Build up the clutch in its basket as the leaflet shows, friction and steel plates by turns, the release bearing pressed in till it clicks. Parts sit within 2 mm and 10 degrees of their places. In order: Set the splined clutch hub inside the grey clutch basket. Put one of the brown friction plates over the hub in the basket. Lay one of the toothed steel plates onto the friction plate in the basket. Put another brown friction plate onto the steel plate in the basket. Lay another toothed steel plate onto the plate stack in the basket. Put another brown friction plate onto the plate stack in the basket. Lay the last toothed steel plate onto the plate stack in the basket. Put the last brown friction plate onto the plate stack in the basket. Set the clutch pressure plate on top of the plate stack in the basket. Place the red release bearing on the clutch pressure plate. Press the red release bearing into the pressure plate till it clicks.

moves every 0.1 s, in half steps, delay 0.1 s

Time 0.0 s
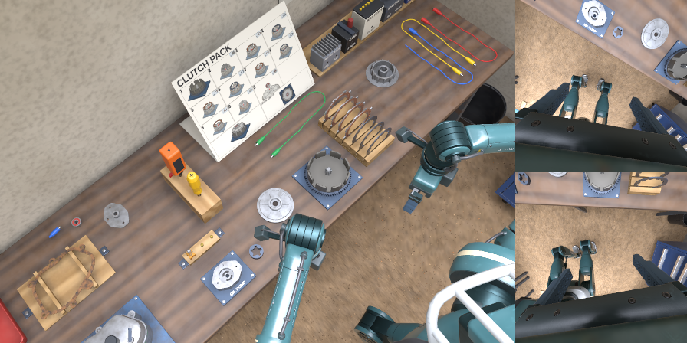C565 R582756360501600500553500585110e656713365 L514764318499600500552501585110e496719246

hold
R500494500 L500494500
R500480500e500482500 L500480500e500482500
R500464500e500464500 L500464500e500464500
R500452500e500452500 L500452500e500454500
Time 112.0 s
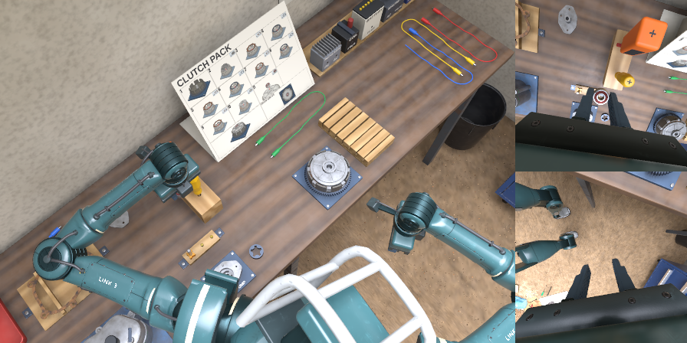C565 R576798341500600500530499595040e635757298 L444776368490599510573500568027e391741317

L605524534e553458590
L606530535e562458587
L605534537e574464585
L604534538
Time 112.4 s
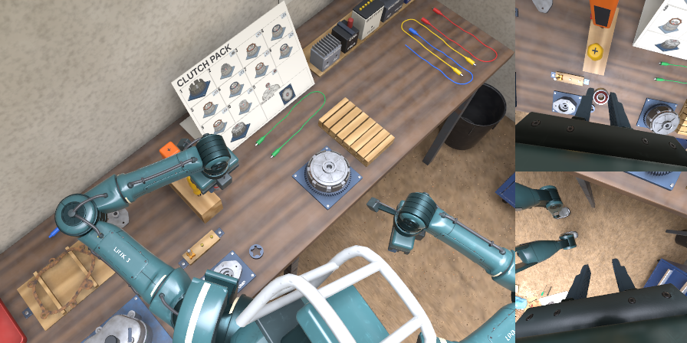C565 R576798341500600500530499595040e635757298 L466782375490599510574501567027e402732336

L606534539
L605534537
L607534538
L606534539501500498500
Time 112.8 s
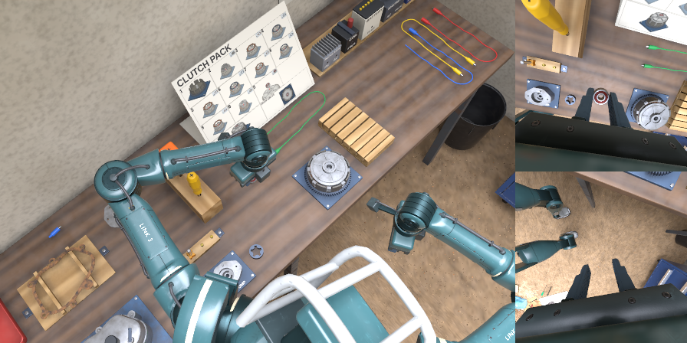C565 R576798341500600501530499595040e635757298 L488789383490599510574501567027e420728352

L603534540e598502546
L604532538
L604532538501500498500
L606534539
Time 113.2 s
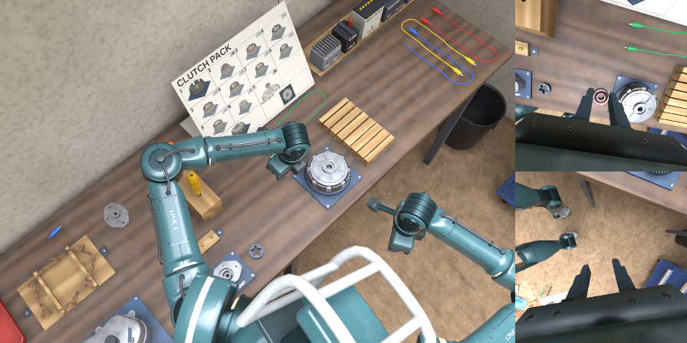C565 R576798341500600501530499595040e635757298 L510796390490599510574501567027e441729363

L603534540
L600532540
L586534535e597522500
L570536527
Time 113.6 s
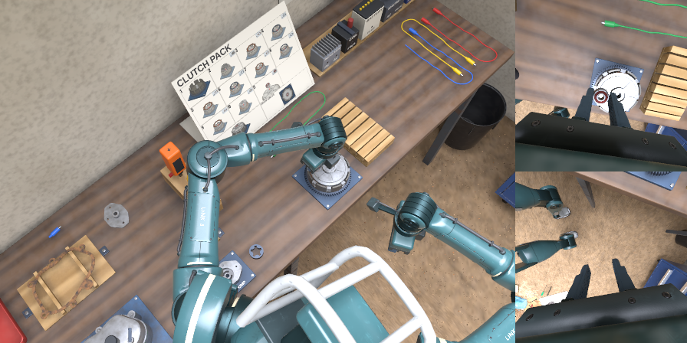C565 R576798341500600501530499595040e635757298 L531803398490599509574501568027e464735367

L543530520
L520522513
L505512506
hold
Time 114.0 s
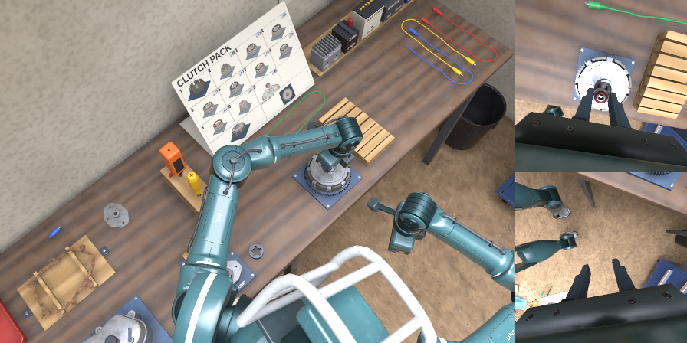C565 R576798341500600501530499595040e635757298 L539809401491599510574500567027e477739366

hold
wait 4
L499498502
hold
hold
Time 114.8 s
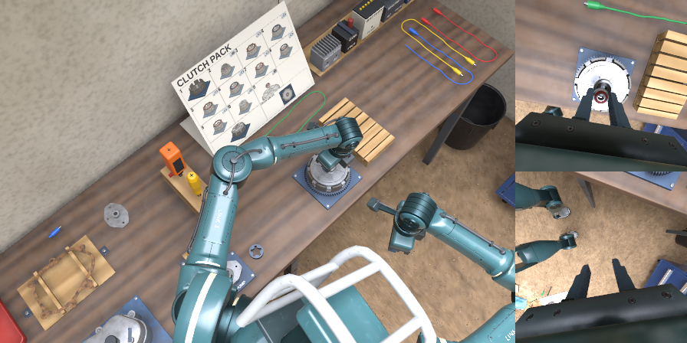C565 R576798341500600500530500595040e635757298 L539809401491599510574500567027e477739366

hold
L500502503
L501504506
L501506508
L501508508
L499512504
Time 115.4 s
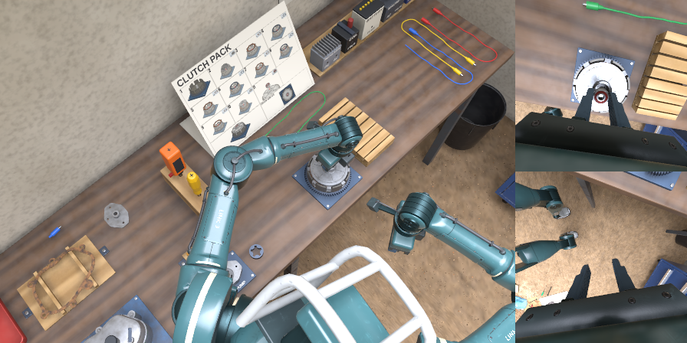C565 R576798341500600500530500595040e635757298 L539809402491599510574500567027e478740366

L499516502
L499514502
L500510500
hold
